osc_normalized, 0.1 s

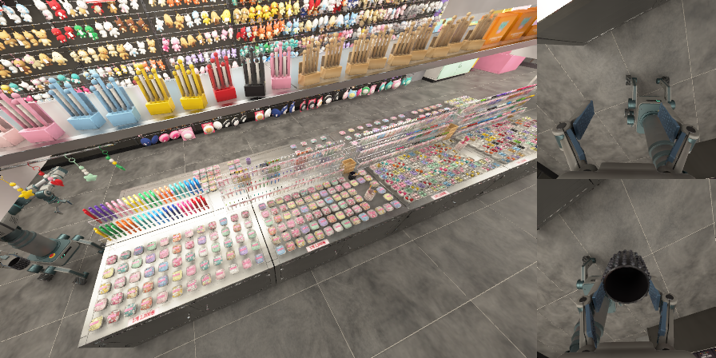R 450 -234 230, 0 0 -100, 0 -100 0, 65. L 449 225 231, 0 0 -100, 0 -100 0, 96. Base. Camera 2437 -499 1488, -11 67 -73, 99 9 -6

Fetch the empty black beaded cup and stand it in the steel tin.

[0.000, 0.000, 0.000, 0.000, 0.000, 0.000, -0.20, 0.000, 0.000, 0.000, 0.000, 0.000, 0.000, -1.00, -0.059, 0.179, -0.050]
